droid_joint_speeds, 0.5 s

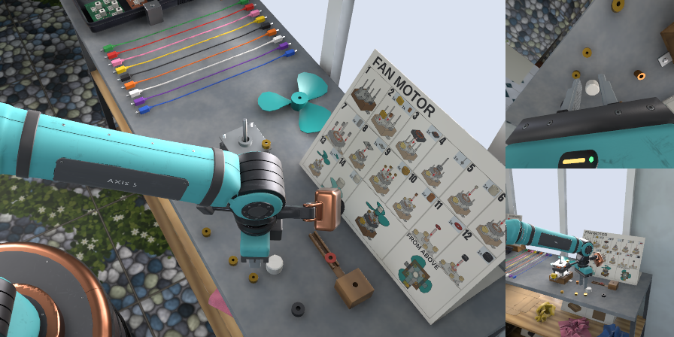R joints 9 2 111 0 67 5, 646 -95 57, 0 1 -100, 25 97 1, 32. Camera 542 -517 926, 13 57 -81, 97 -23 0

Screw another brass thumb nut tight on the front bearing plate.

[0.05, 0.01, 0.03, 0.00, -0.03, -0.30, 0.71]
